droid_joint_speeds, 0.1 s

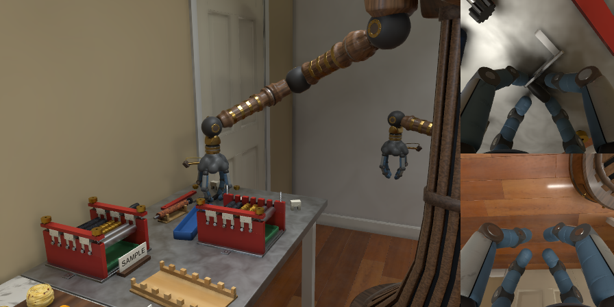R joints -50 -24 51 117 18 -100 -66, 421 -357 725, 0 -1 -100, 32 95 -1, 31, tips 0 -25 178, 26 0 179, 0 26 178, -26 0 179. L joints -8 70 110 83 -71 -69 124, 597 589 779, 0 0 -100, 90 44 0, 37, tips 0 30 178, 32 0 179, 0 -27 177, -32 0 179. Torso joints 414. Base. Camera -685 1362 1309, 81 -54 -23, -56 -83 -3

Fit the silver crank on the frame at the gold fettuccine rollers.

[0.00, 0.00, 0.00, 0.00, 0.00, 0.00, 0.00, 0.84, 0.000, 0.000, 0.000, 0.000, 0.000, 0.000, 0.000, 0.000, 0.000, 0.000, 0.000, 0.000, -0.02, 0.04, -0.02, 0.07, -0.02, -0.04, -0.02, 0.81, 0.000, 0.000, 0.000, 0.000, 0.000, 0.000, 0.000, 0.000, 0.000, 0.000, 0.000, 0.000, 0.001, 0.000, 0.000, 0.00]
